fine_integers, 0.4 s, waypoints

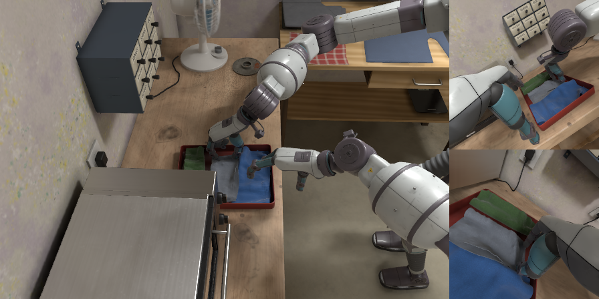R 821 92 845, 0 -1 -100, 100 1 0, 27, tips 21 25 152, 22 90 154, 8 54 92. L 652 281 968, 32 -13 -94, -94 11 -33, 119, tips 22 14 152, 30 -128 154, 5 -130 155. Base. Camera 700 985 1855, 9 -67 -74, -100 -9 -4
82077,9247,84482,22097,22226,-36,2658,2125,2520,15241,2195,9012,15420,845,5424,9236,65153,28080,96777,-19391,22204,-4608,11900,2198,1352,15194,3005,-12810,15411,523,-13039,15479,0,0,0

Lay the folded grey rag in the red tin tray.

82328,9236,84333,22089,22233,-35,746,2202,3756,15126,2325,7838,15299,852,5380,8545,65183,28080,96754,-19395,22206,-4607,11900,2189,1317,15266,3003,-13000,15397,530,-13064,15476,1,-1,0
